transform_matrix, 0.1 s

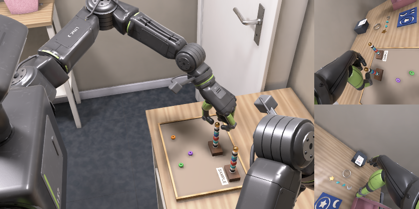R 573 -194 304, 0 0 -100, 100 0 0, 96, tips 15 -12 123, 21 106 124, 4 106 125, -13 107 122, -28 104 102. L 522 185 114, 0 -1 -100, -69 73 -1, 12, tips 17 -27 107, 18 -66 108, 7 -43 74, -10 -40 66, -22 -39 59. Base. Camera 271 -485 853, 9 73 -67, 98 -17 -5
right matrix: 0.000 1.000 -0.003 0.573 1.000 0.000 -0.001 -0.194 -0.001 -0.003 -1.000 0.304; gripper: 0.096; thumb: 0.015 -0.012 0.123; index: 0.021 0.106 0.124; middle: 0.004 0.106 0.125; ring: -0.013 0.107 0.122; little: -0.028 0.104 0.102
left matrix: -0.728 -0.686 0.004 0.522 -0.686 0.728 -0.008 0.185 0.002 -0.009 -1.000 0.114; gripper: 0.012; thumb: 0.017 -0.027 0.107; index: 0.018 -0.066 0.108; middle: 0.007 -0.043 0.074; ring: -0.010 -0.040 0.066; little: -0.022 -0.039 0.059
base: 0.000 0.000 0.000

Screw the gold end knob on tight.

right matrix: 0.000 1.000 -0.003 0.573 1.000 0.000 0.000 -0.194 0.000 -0.003 -1.000 0.304
left matrix: -0.728 -0.685 0.004 0.521 -0.685 0.728 -0.007 0.185 0.002 -0.008 -1.000 0.114; gripper: 0.011; thumb: 0.017 -0.030 0.107; index: 0.018 -0.063 0.108; little: -0.021 -0.039 0.059
